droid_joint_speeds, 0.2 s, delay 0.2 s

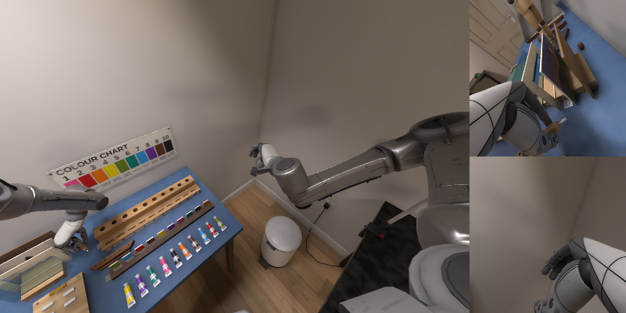R joints 65 69 -101 134 -10 -74 136, 595 -200 333, 47 23 -85, 87 -30 40, 42, tips 14 21 134, 26 79 135, 7 80 135, -11 44 71. L joints 71 47 -127 64 109 -69 160, 555 531 54, -6 -7 -100, 74 -68 0, 3, tips 16 -37 133, 17 -65 134, 7 -47 70, -11 -45 62. Torso joints 857. Base. Head -13 42. Camera 138 -18 802, 72 -17 -67, -23 -97 0

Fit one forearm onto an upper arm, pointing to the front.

[0.00, 0.00, 0.00, 0.00, 0.00, 0.00, 0.00, 0.59, 0.000, 0.000, 0.000, 0.000, 0.000, 0.000, 0.000, 0.000, 0.000, 0.000, 0.000, 0.000, 0.00, 0.01, 0.00, 0.01, 0.00, 0.00, 0.01, 1.00, 0.000, -0.007, 0.002, 0.001, 0.006, 0.001, 0.000, 0.000, -0.005, 0.000, -0.007, -0.001, 0.000, 0.000, 0.000, 0.00, 0.00, 0.00]
